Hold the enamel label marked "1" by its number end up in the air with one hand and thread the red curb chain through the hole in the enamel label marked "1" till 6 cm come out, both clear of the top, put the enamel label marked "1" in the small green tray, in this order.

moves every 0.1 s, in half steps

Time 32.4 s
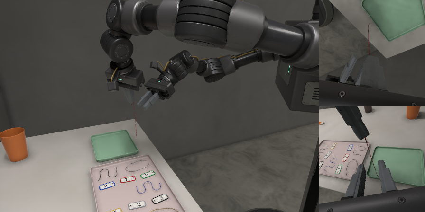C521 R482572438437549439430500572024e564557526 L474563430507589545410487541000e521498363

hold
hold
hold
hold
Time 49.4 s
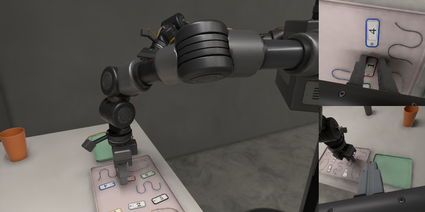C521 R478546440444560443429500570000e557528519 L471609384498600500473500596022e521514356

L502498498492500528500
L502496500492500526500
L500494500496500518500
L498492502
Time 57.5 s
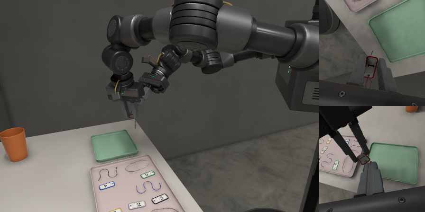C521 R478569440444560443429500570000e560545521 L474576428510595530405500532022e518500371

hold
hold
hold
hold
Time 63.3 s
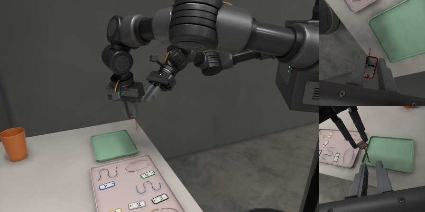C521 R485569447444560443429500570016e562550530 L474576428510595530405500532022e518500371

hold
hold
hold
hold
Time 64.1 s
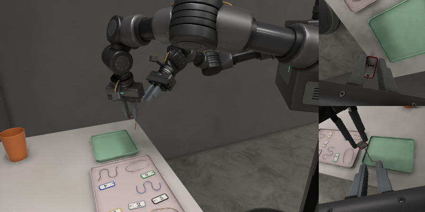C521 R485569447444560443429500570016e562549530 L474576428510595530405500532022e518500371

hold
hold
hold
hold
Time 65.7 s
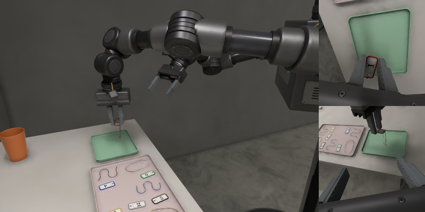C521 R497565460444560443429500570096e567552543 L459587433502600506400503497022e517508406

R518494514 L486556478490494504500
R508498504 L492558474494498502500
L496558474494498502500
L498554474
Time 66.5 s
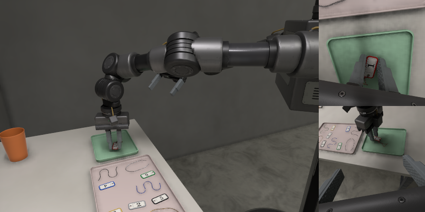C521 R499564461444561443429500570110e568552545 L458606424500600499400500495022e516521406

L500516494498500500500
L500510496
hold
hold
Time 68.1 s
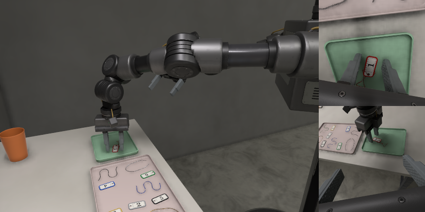C521 R499564462444560443429500570110e568552545 L458606423500600498400500495046e516521405

L510438496506500518540
L514424496508502528540
L516418496510502534538
L518416498512502538500
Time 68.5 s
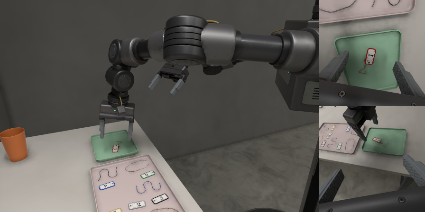C521 R499564461444561443429500570110e568552545 L460593423482598503402482495090e515509381

L518426500510500534500
L514446500508500524500
L508468500504500514500
L502486500502500506500
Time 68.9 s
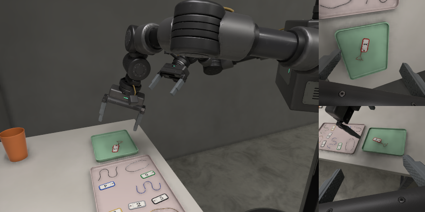C521 R499564461444560443429500570110e568552545 L462581422464593508407465494110e519504367

hold
hold
L502502500
hold
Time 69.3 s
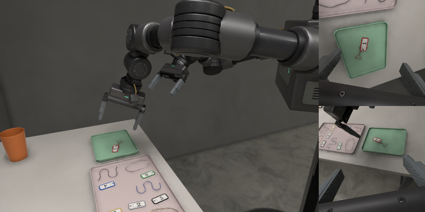C521 R499564461444561443429500570110e568552545 L462580422463593508407464494110e519504366

hold
hold
hold
hold
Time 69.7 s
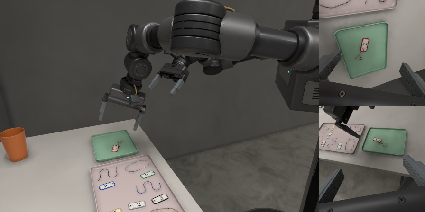C521 R499564461444561443429500570110e568552545 L463581422464593508407464494110e519504366

hold
hold
hold
hold
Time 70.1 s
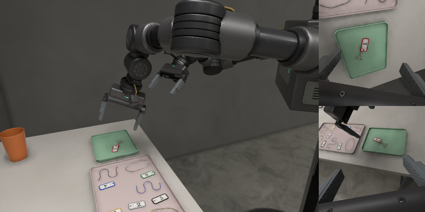C521 R499564461444561443429500570110e568552545 L463581422464593508407464494110e519504366

hold
hold
hold
hold
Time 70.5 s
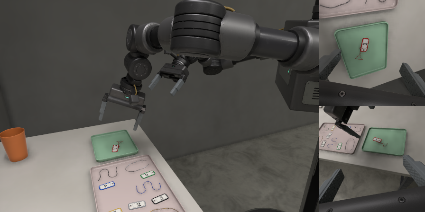C521 R499564461444561443429500570110e568552545 L463581422464593508407464494110e519504366

done
